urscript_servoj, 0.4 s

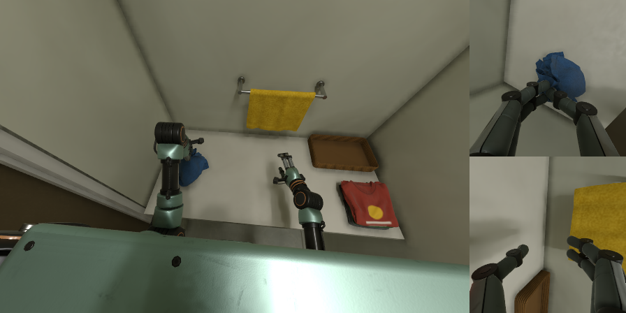R joints -20 -2 112 24 -30 -30, 513 -180 159, 88 21 -42, 41 11 91, 60, tips 0 -39 146, 12 38 147, -12 38 147. L joints 7 -5 119 -10 -104 11, 498 244 218, 36 9 -93, -90 -25 -37, 0, tips 0 6 145, 12 -5 147, -12 -7 146. Torso joints 842. Base. Head 5 57. Camera 122 6 790, 54 5 -84, 9 -100 0
servoj([-0.3488, -0.0393, 1.9491, 0.4206, -0.5242, -0.5184]) # right
rq_move(134) # right
set_thumb([0.000, -0.039, 0.146]) # right
set_index([0.012, 0.038, 0.147]) # right
set_middle([-0.012, 0.038, 0.147]) # right
servoj([0.1209, -0.0804, 2.0711, -0.1766, -1.8143, 0.1869]) # left
rq_move(255) # left
set_thumb([0.000, 0.006, 0.145]) # left
set_index([0.012, -0.005, 0.147]) # left
set_middle([-0.012, -0.007, 0.146]) # left
set_torso([0.842])
set_base([0.000, 0.000, 0.0000])
set_head([0.0867, 0.9946])

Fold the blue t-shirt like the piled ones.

rq_move(133) # right
set_thumb([0.000, -0.040, 0.146]) # right
servoj([0.1283, -0.0676, 2.0905, -0.1418, -1.8330, 0.1858]) # left
set_thumb([0.000, -0.024, 0.125]) # left
set_index([0.012, 0.020, 0.133]) # left
set_middle([-0.012, 0.016, 0.134]) # left
set_base([0.000, 0.000, 0.0001])
